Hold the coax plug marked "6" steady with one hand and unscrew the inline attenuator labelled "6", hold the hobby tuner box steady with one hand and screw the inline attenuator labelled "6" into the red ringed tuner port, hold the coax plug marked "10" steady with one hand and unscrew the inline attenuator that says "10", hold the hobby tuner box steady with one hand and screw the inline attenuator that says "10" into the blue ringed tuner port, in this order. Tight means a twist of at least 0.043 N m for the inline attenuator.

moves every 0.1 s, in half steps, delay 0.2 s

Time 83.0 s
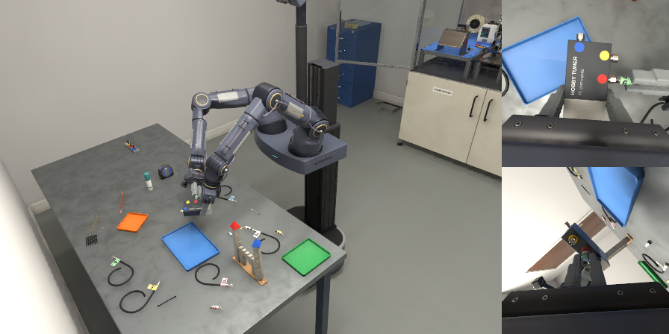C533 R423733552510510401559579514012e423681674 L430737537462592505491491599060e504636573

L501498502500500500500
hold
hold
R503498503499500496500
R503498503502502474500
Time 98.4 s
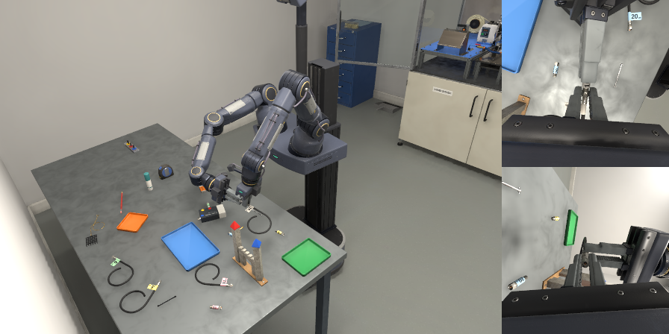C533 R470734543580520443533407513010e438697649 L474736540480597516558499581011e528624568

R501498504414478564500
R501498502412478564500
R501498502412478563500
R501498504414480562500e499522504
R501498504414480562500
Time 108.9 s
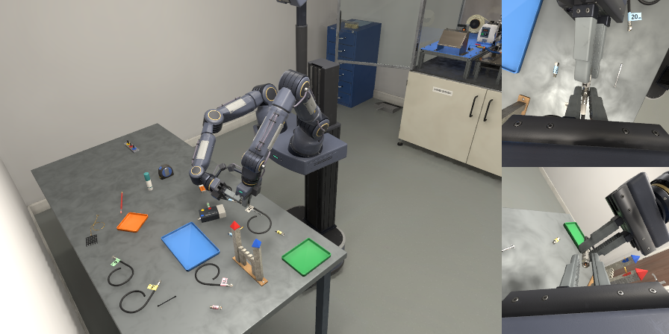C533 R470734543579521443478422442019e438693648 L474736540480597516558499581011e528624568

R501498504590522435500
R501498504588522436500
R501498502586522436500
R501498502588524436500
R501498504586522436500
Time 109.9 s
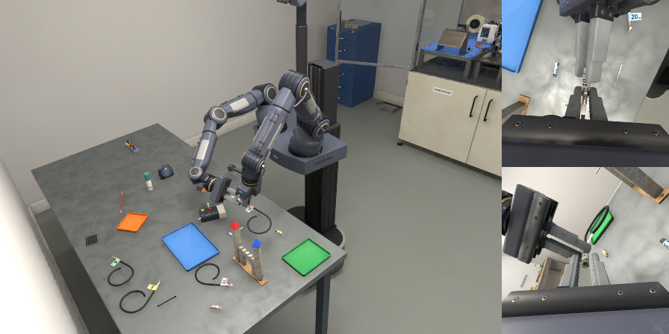C533 R470734543580520443461588475019e442687644 L474736540480597516558499581011e528624568

R501498504500500500481
hold
hold
hold
hold
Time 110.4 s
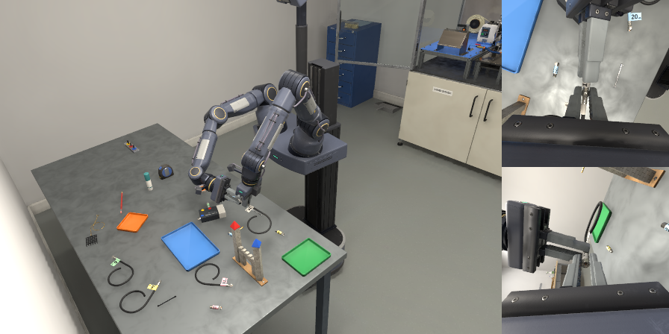C533 R470734543580520443465592484012e443686644 L474736540480597516558499581011e528624568

hold
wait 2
R501498502464492525500
R501498502429482550500
R501498504414478562500
R501498504414478562500
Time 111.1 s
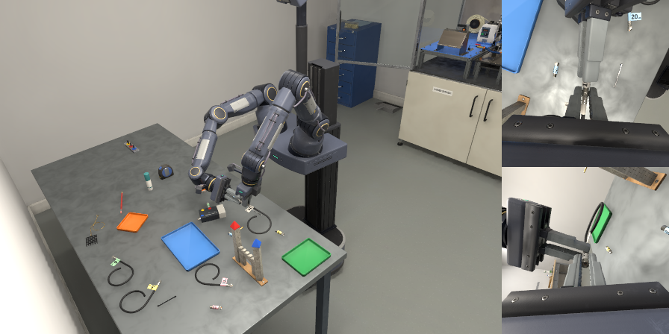C533 R470734543580520443460588474011e442687644 L474736540480597516558499582011e528624568

R501498504414478562500e492522507 Le496502499
R501498504414478562500
R501498504414478562500
R501498504414478562500
R501498504415478561500
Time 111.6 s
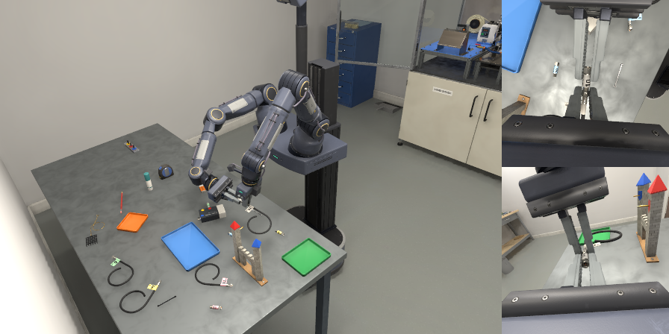C533 R470734543580520443441510420011e440690646 L474736540480597516558499582011e527624568

R501498502414478562500
R501498502414478562500
R501498502414478562500
R501498504414478562500
R501498504412478563500
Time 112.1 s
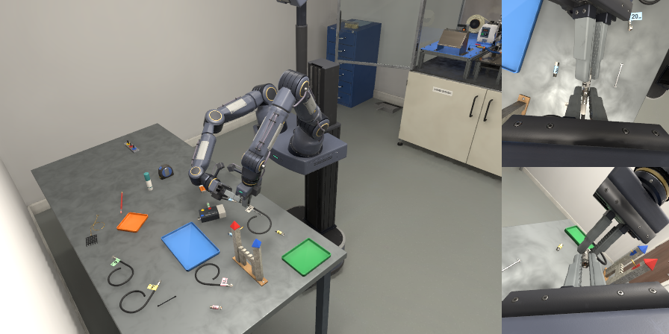C533 R470734543580520444478423441011e439694647 L474736539480597516558499582011e527624568

R501498504415478561500
R501498502414478564500
R501498502414478562500
R501498502412478563500
R501498504412478563500
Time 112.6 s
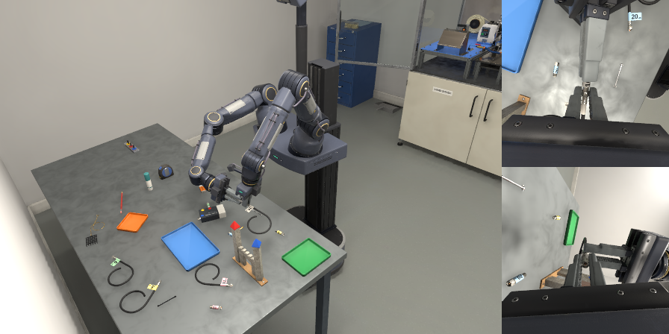C533 R470734543580521444536408517011e438697649 L474736540480597516558499582011e527624568

R501498504414478562500
R501498504414478562500
R499498503415478561500
R499498503415478559500
R499498504413478560500e502526506
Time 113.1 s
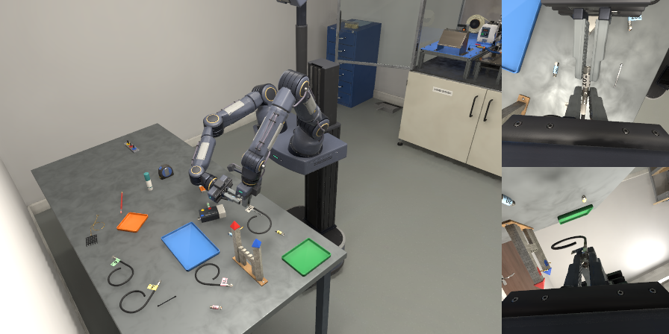C533 R470734543580521444560481578011e437701650 L474736540480597516558499582011e527624568

R499496504414480562500
R499496504412478563500
R499498504414478562500
R501498504419480558500
R499496504447488537500
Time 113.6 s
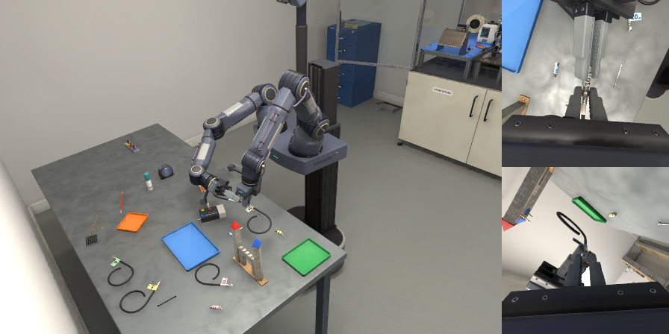C533 R469734543580520443528571565011e437706652 L474736540480597516558499581011e527624568

hold
hold
R503498501500500500500
R501498504
R498498507
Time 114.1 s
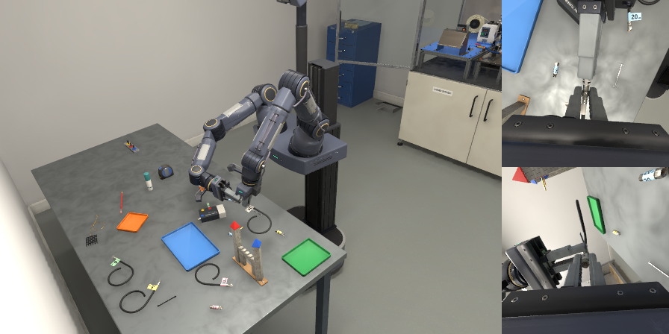C533 R469734543580520443500594533011e437708653 L474736540480597516558499581011e527624568

R493496509
R481492517
R469488526 L503502501498498501500
R461488533 L513530489494494494500
R457486536 L521560476489492487500
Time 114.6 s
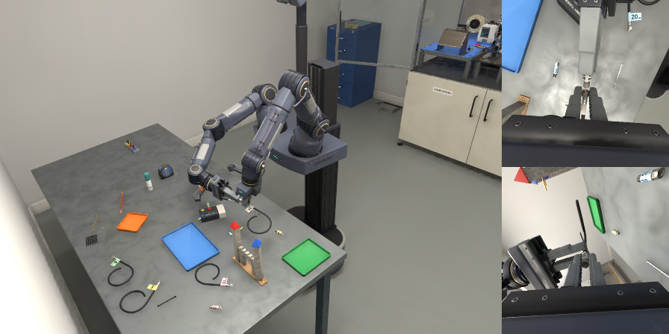C533 R467733545580520443500594533011e436707654 L474736540480597516558499581011e527624568

R454486537 L521578474486490484500
R459486533 L517578481486490484500
R476492521 L510572492490494491500
R493496509 L505568496
L504554499
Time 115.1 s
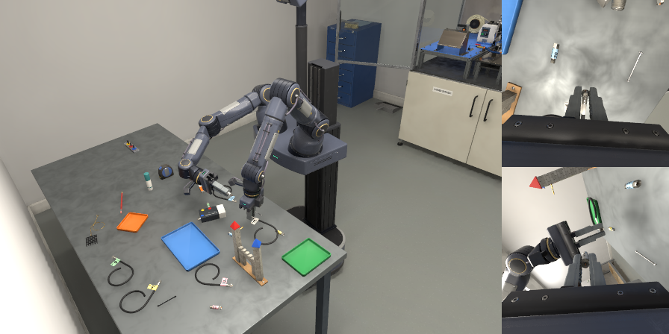C533 R455730553580520443500594533011e431705661 L478752534490599506552500586011e517631566

L501538502
R501498504 L501526504e493522486
L501516502e496516489
L501508502e495510493
L501504502500498500512e495508498
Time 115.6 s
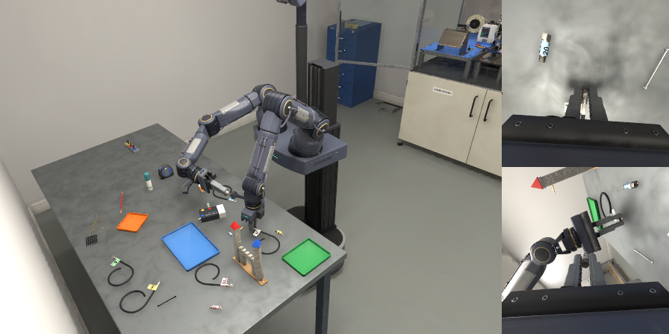C533 R454730554580520443500594533011e430705662 L479765534491600504551501586011e512640561

Le497504499
hold
hold
hold
hold
